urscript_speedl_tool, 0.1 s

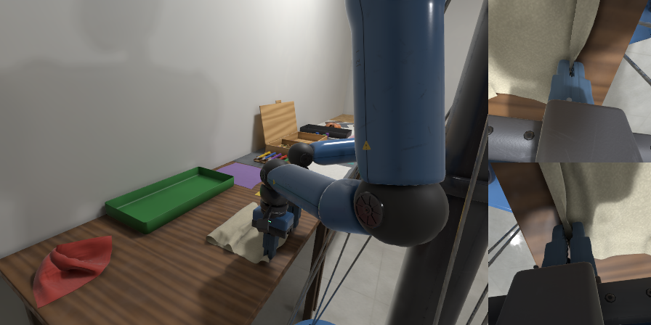R 175 434 713, 0 100 0, -84 0 54, 8. L 88 442 570, 0 100 0, 84 0 -54, 3. Base. Camera 456, 1 32 95, 100 -4 0

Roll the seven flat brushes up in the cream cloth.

speedl(in_tool([0.000, 0.001, -0.018, 0.00, 0.00, 0.00]), a=5) # right
rq_move(234) # right
speedl(in_tool([0.001, -0.002, -0.016, 0.00, 0.00, 0.00]), a=5) # left
rq_move(242) # left
set_base([0.000, 0.000, 0.00])
